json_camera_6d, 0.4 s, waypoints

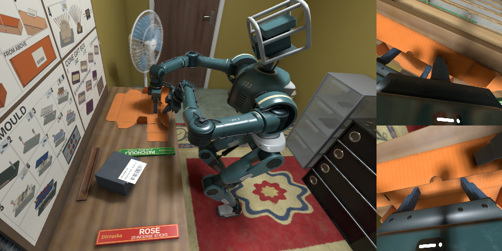R -188 -114 1071, -14 76 63, 10 65 -76, 100. L -125 -78 1004, -57 47 67, 7 84 -53, 0. Base. Camera 634, 11 -76 -64
{"right": {"position": [-0.188, -0.114, 1.071], "rotation": [0.985, 0.040, 0.169, 0.103, 0.647, -0.756], "gripper": 0.100}, "left": {"position": [-0.125, -0.078, 1.004], "rotation": [0.819, 0.254, 0.514, 0.073, 0.844, -0.532], "gripper": 0.000}, "base": [0.000, 0.000, 0.000]}

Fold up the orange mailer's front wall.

{"right": {"position": [-0.188, -0.105, 1.079], "rotation": [0.984, 0.030, 0.178, 0.118, 0.640, -0.759], "gripper": 0.100}, "left": {"position": [-0.075, -0.076, 0.993], "rotation": [0.714, 0.363, 0.599, 0.056, 0.823, -0.565], "gripper": 0.000}, "base": [0.000, 0.000, 0.000]}
